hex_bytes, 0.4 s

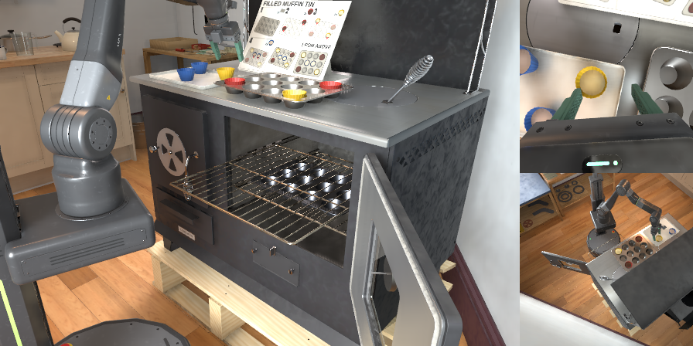R -106 204 1464, 19 91 37, 89 0 -46, 82. Base. Camera 1294, 0 40 91, 100 0 0

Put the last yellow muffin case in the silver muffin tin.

8B86B885584282176F419800800800
